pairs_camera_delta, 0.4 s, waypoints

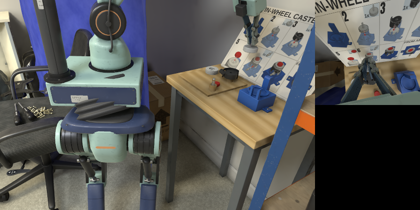R 366 -253 923, 34 65 68, 54 45 -71, 6. Base. Camera 1250, 2 -85 -52

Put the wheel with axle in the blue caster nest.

position x=+27 y=+37 z=-44 rotation rx=+0.7 ry=+3.9 rz=+0.8 grip=-6 | base forward=-1 left=+0 turn_left=+0.0
